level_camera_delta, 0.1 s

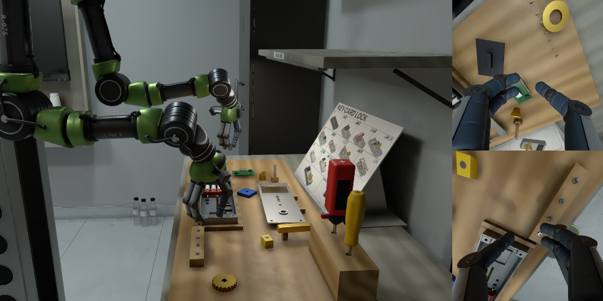R -41 387 827, 1 100 -1, -80 0 -60, 39, tips 0 -29 146, 12 27 147, -12 27 147. L 14 350 1330, -1 100 0, 56 0 83, 23, tips 0 20 145, 12 -20 146, -12 -20 146. Base. Camera 465, 0 27 96, 100 0 0

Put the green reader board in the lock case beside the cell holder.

R524496488501467501499t500500500i500499500m500500500 L518518474500489499501t500500500i500499501m500499501 B500500500
